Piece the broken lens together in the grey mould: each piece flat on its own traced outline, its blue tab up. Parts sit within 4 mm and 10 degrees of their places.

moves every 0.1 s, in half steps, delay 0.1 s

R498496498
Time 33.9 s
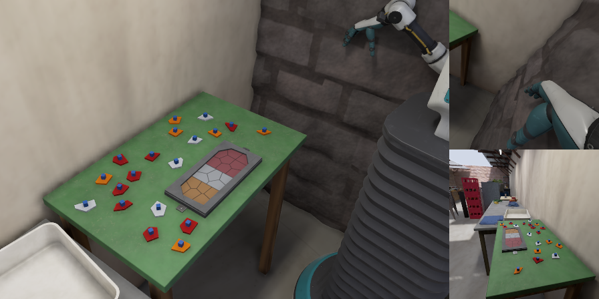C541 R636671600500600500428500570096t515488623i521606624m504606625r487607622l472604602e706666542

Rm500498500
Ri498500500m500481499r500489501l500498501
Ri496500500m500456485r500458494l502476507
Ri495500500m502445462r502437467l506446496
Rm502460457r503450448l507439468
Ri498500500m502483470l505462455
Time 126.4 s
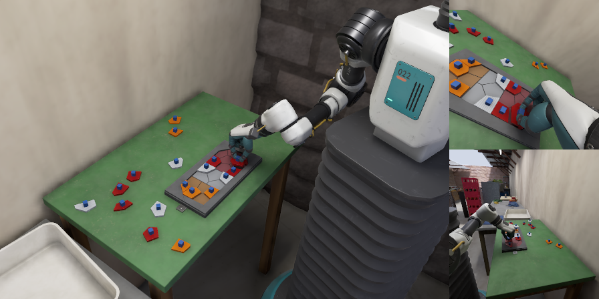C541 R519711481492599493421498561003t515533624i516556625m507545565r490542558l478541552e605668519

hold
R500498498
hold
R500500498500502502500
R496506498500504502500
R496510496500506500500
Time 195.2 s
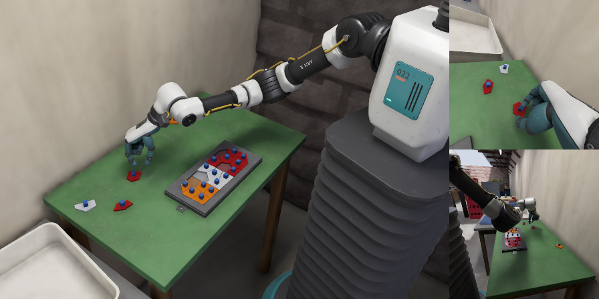C541 R443707467502598479400501495011t515528624i515566626m506543574r490540566l478539560e543662507

R480514504498510502500
R494518501
R500518500
R502514498
R502510498
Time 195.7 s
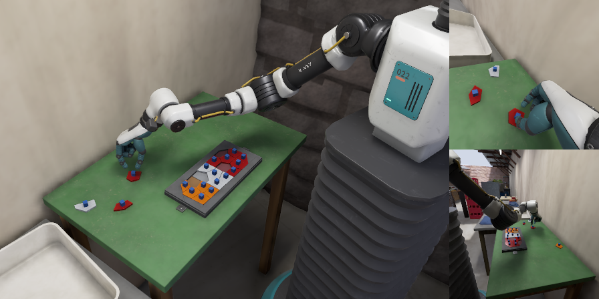C541 R437711468500597476400500504011t515528624i515566626m506543574r490540566l479539560e540664501

hold
hold
hold
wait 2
R504496502
hold
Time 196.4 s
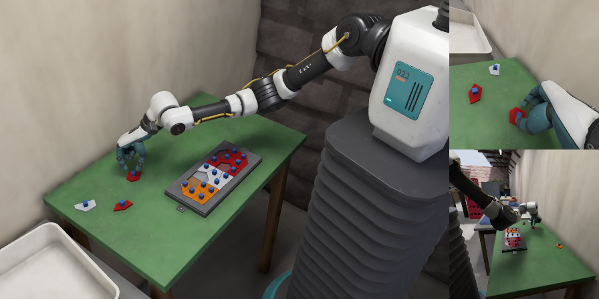C541 R437713468499597476400500504011t515528624i515566626m506543574r490540566l479539560e541665500

R504496500
hold
hold
R504506498
R504516498
R504520498500502500500
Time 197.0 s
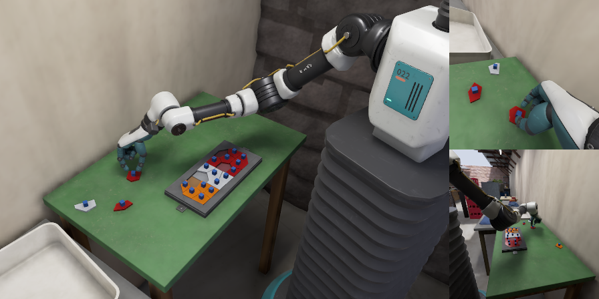C541 R438714468499597476400500504011t515528624i515566626m506543574r490540566l479539560e541665500

R502516498t499505500i500494500
R502508498
R502502500t500505500i501493500
Rt500505500
Rt501503499i501495499
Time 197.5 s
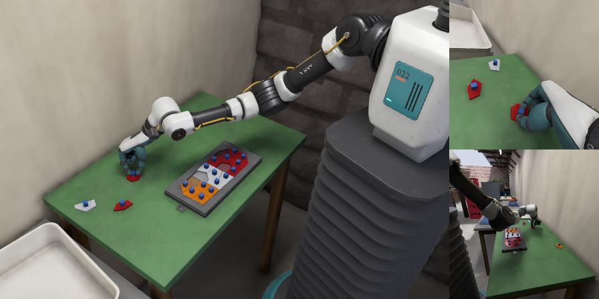C541 R438718468499597476400500505003t515533624i516559626m506543574r490540566l479539560e542666499

Rt501507498i501492497m500500497r500500497l500500498
Ri501492497
R502494498t500508498i501492498m500500497r500500497l501500497
R502482498m500500497r500500497
R504466500500498500500m500500497r500500497l500500498
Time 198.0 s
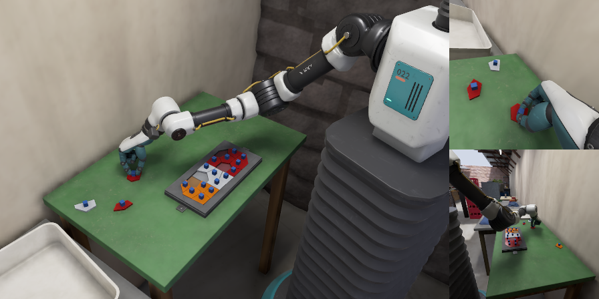C541 R438718468499597476400500505001t515534624i516557626m506543571r490540563l479539557e542666499

R512450501500488500500m500500497r500500497l500500498
R522442502500478500500
R532450503500468500500t501507498m500500497r500501498l500501498
R538464503500464500500
R538480503500462500500
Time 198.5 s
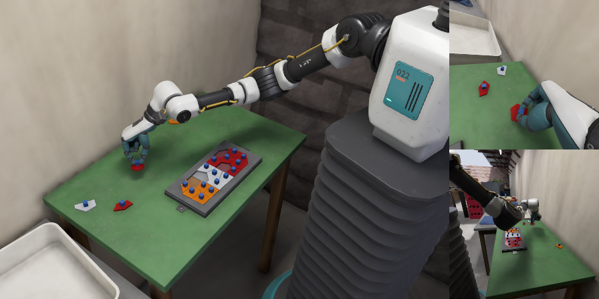C541 R443706469503597477401500487001t515534624i516557626m506544566r490541559l479540554e542660509

R538490501498460500500m500501498r499501499l500501499
R538496501498460500500
R538496503500462500500
R538496503500462500500
R538496501500462500500
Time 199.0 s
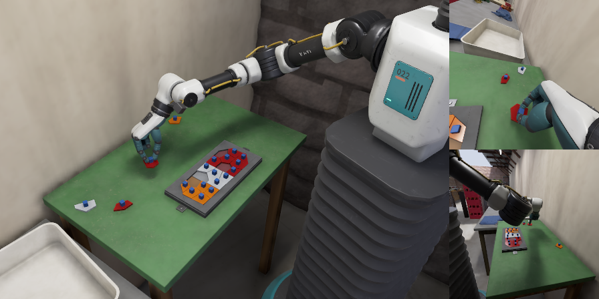C541 R453705470511597479412499453002t515534624i516557626m506545564r490542558l478541553e543650522

R536498501500462500500
R536498501500462500500
R538496503498460500500
R538496503498460500500
R538496501500462500500
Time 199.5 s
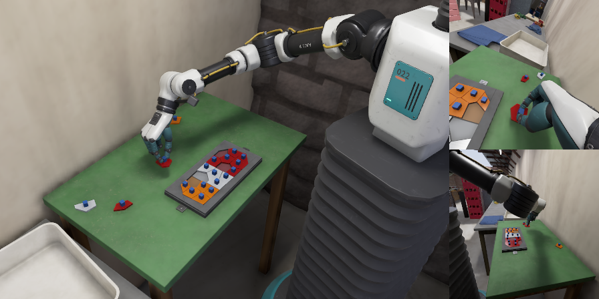C541 R462705471517597483434499425002t515534624i516557626m506545564r490542558l478541553e542641528

R538496501500462498500
R538496501500462498500
R538496501500462500500
R538496501500460500500
R538496501500460500500
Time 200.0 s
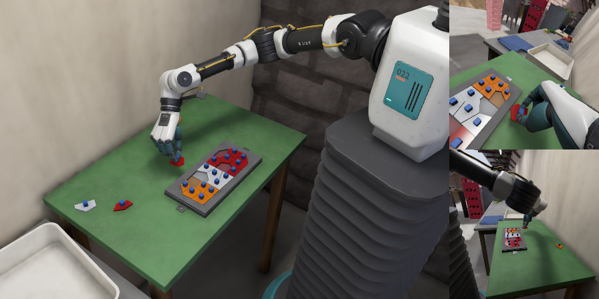C541 R472705472522597490463499407002t515534624i516557626m506545564r490542558l478541553e540638529

R538498501500462500500
R540498501500462500500
R540496501500462500500
R538496501500462498500
R538496501500462498500
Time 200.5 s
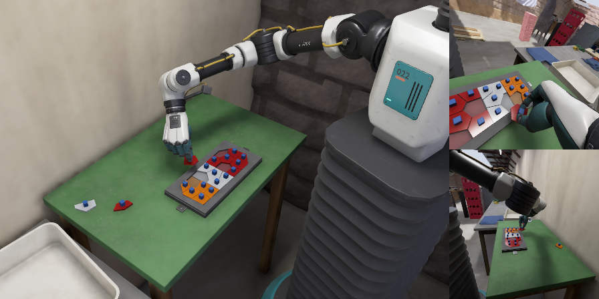C541 R482705473524597498498498400002t515534624i516557626m506545564r490542558l478541553e540639528

R540498501500462500500t502508498r500501499
R540496501500460500500
R540496501500460498500
R538496499500462500500
R538498501500462500500
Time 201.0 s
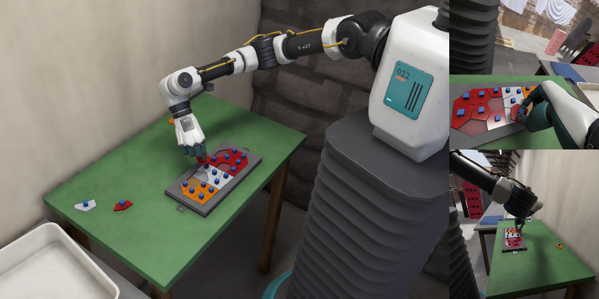C541 R492705474523597506534498406002t515534624i516557626m506545564r490542557l478541553e540643526

R540498501500462498500
R538496501500462498500
R538496501500462500500
R540498501500464500500
R536500501500466500500
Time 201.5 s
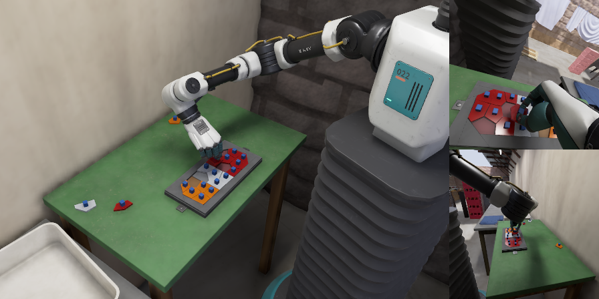C541 R502705475520597513564498423002t515534624i516557626m506545564r490542557l478541553e541646524

R530504500500472500500
R520510500500480498500
R514516499502488498500t501505498i501494498
R506520499500494500500t500502499i500498499
R502520498500498500500t500501500i500499500
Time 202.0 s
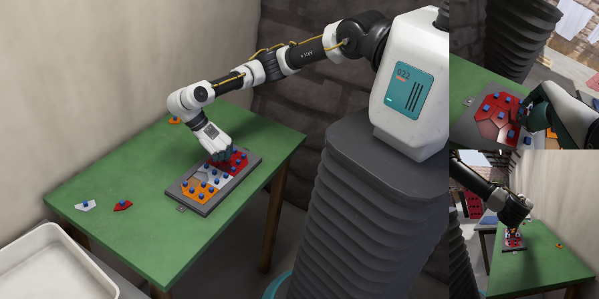C541 R508708476517597517578497437002t516534624i516557626m506545564r490542557l478541553e544652522

R502516498t500501500i500499500
R502510498t500504499i501495498m500499510r500498508l501498507
Rt500507498i501491497m500499507r500498506l501498505
Ri501493497m500500503r500499502l500500501
R500498498t501508498i501493498m500500497r500500497l500500498
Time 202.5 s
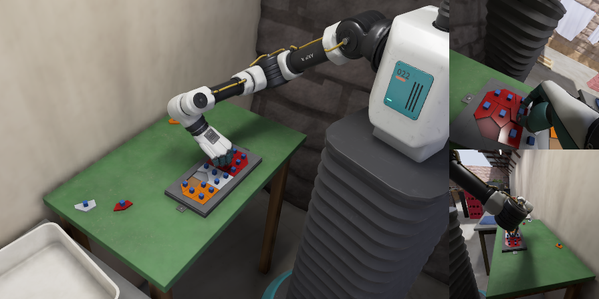C541 R508711476517597517578497438002t515533624i516557626m506544571r490541563l479539558e545655519

Ri501493498l501500498
Rm500500497r500501497l501501498
R502500498502500504500m500500497l501501498
R502504498503500506500
R504506498m500501498r500501498l500501498
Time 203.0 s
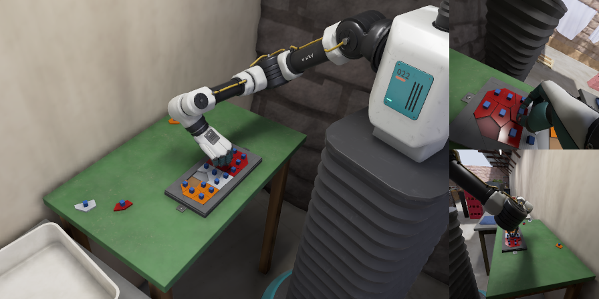C541 R508712476516597518578499438002t515534624i516557626m507544566r490541559l479541554e546655519

R502506496
R502506498
R500504498
hold
R500498498
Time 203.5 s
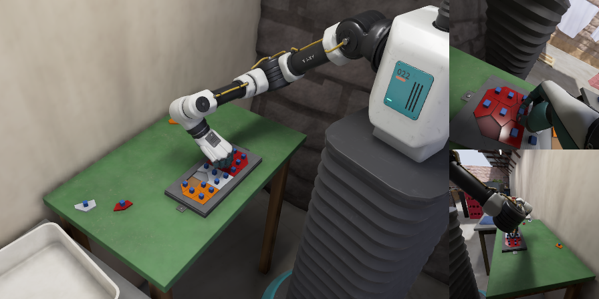C541 R508714476515597519578500438002t515534624i516557626m507545565r490542557l479542552e547657519

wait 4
R500498498
hold
hold
hold
R500500498t501504499i501496499
Rt501500500i500499500
Rt500498500i500502500
R502496498t499496500i499504500
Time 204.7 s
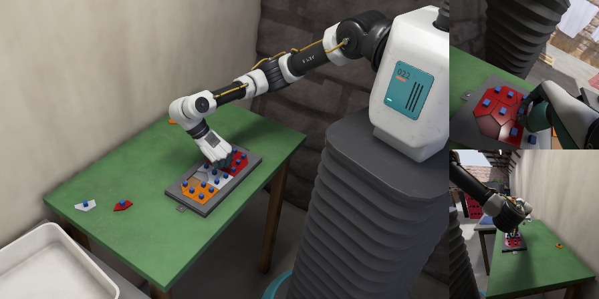C541 R508714476515597519578500438003t516533625i516558626m507545565r490542557l479542552e547658518

R502486500
R502474500t499500500i500501500m500500501
R500462498t500498500i499505500m500498503r500500502l500498503
R502458496m500500504r500498506l500499503
R502462498m500501504l500499504
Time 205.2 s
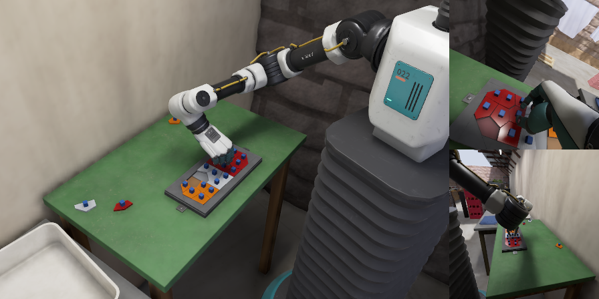C541 R507709476514597519578500438008t515530625i515562626m507544567r490542558l478540554e545654521

R502470500m500501504r500500504l500500503
R502482498m500500502r500500502
Rm499500502r500500502l500500502
Rm499500502r500500502
Rr500500502
B501500499
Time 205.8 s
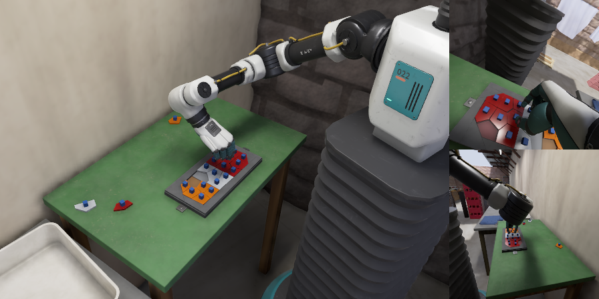C541 R508704476515597519578500438012t515528625i515566626m506545572r490541565l478540558e543649524

Rm500499501l501499501 B506502493
B515505481
Rm500499501 B526509466
B535511455
B541513447
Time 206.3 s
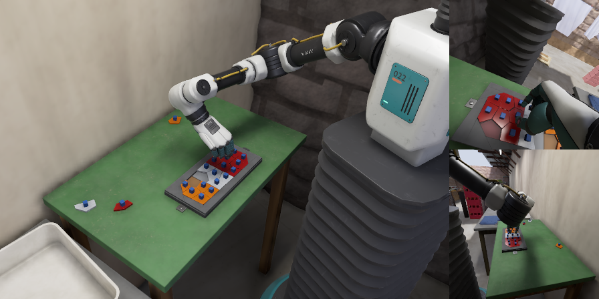C541 R507704478516597517573500432011t515528625i515565626m506543574r490540566l479539559e545649522

B544514443
B545514441
B543513445
B537511453
B529509463
